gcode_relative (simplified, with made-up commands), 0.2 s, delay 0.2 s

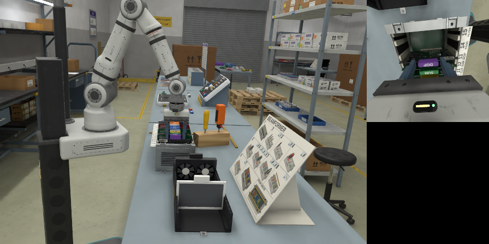R 348 -204 134, 0 -1 -100, -91 42 -1, 64. Base. Camera -250 -1379 549, 46 85 -26, 88 -46 5

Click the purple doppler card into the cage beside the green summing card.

G91 G1 X0.0 Y-0.7 Z9.7 A0.0 B0.0 C0.0 S64.4
